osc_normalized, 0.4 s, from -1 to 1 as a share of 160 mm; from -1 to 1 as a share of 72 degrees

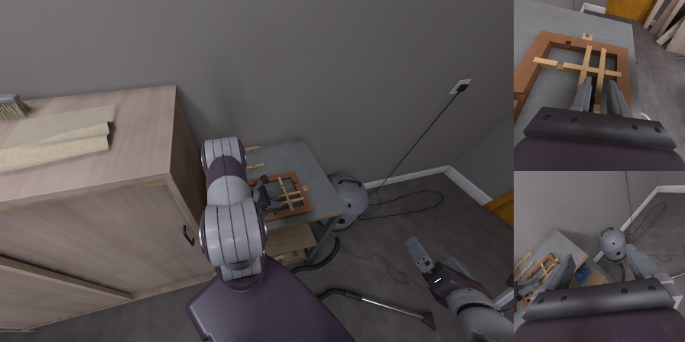R 422 -134 1017, 79 43 -45, 35 -90 -24, 94. L 343 302 838, 72 -40 -57, -49 -87 0, 30. Base. Head 47 49. Camera -6 58 1513, 44 48 -76, 73 -68 0

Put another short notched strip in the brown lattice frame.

[0.000, 0.000, 0.000, 0.000, 0.000, 0.000, -1.00, 0.078, 0.369, 0.166, 0.024, 0.033, 0.010, 0.36, 0.000, 0.000, 0.000, 0.000, 0.000]
